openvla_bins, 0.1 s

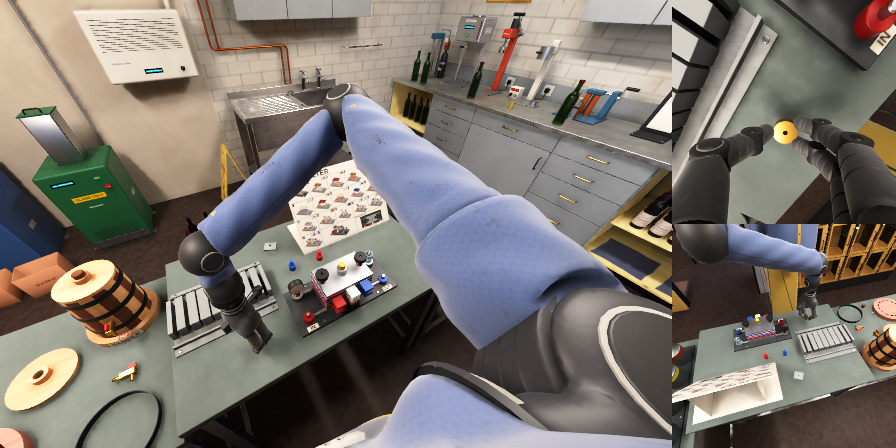R -243 329 712, 1 75 67, 86 33 -38, 23, tips 0 -24 176, 15 22 178, -15 21 178. Base. Camera 773, 0 -74 -67

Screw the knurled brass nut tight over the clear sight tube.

137 116 126 128 125 128 15 128 128 128 128 128 128 128 128 128 128 128 128
